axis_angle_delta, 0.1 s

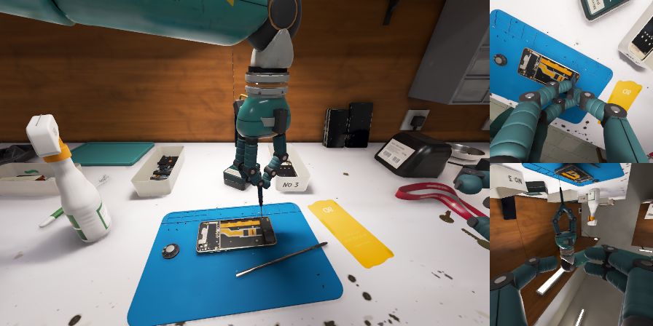R 338 -222 932, 50 87 0, -87 50 -1, 33, tips 0 -26 130, 12 25 131, -12 24 131. L 474 -34 863, 1 0 -100, 50 -87 0, 0, tips 0 9 145, 12 -7 147, -12 3 143. Base. Head -1 29. Camera 198 -1 1047, 88 -1 -48, -1 -100 0

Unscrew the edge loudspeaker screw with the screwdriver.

right position: 0.0 0.0 0.0; gripper: 3.4; thumb: 0.0 0.0 0.0; index: 0.0 0.0 0.0; middle: 0.0 0.0 0.0
left position: -0.1 -0.2 -0.1; rotation: 0.00 0.00 1.00 15.0; thumb: 0.0 -1.1 -0.5; index: 0.0 1.7 -0.8; middle: 0.0 0.3 -0.1
base: 0.0 0.0 0.0
head: 0.0 -0.2
